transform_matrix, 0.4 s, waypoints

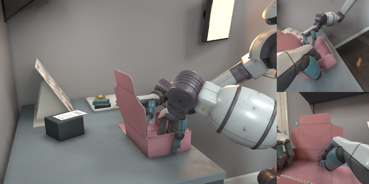R 833 80 903, 29 66 -69, 88 10 47, 0, tips 21 49 153, 30 64 155, 6 62 154. L 761 261 884, 1 -4 -100, -18 98 -5, 3, tips 22 -50 151, 29 -73 153, 6 -74 153. Base. Camera 1027 1145 1283, -18 -96 -22, -98 19 -5
right matrix: -0.380 0.879 0.289 0.833 0.741 0.102 0.663 0.080 0.553 0.466 -0.690 0.903; gripper: 0.000; thumb: 0.021 0.049 0.153; index: 0.030 0.064 0.155; middle: 0.006 0.062 0.154
left matrix: -0.984 -0.178 0.014 0.761 -0.178 0.983 -0.044 0.261 -0.006 -0.046 -0.999 0.884; gripper: 0.003; thumb: 0.022 -0.050 0.151; index: 0.029 -0.073 0.153; middle: 0.006 -0.074 0.153
base: 0.000 0.000 0.000

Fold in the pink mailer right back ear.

right matrix: -0.394 0.861 0.323 0.838 0.754 0.102 0.649 0.087 0.526 0.499 -0.689 0.901; thumb: 0.022 0.052 0.152; index: 0.030 0.062 0.154; middle: 0.006 0.063 0.154
left matrix: -0.984 -0.179 0.012 0.762 -0.180 0.983 -0.043 0.261 -0.004 -0.044 -0.999 0.879; gripper: 0.000; thumb: 0.024 -0.071 0.142; index: 0.029 -0.057 0.146; middle: 0.006 -0.067 0.149
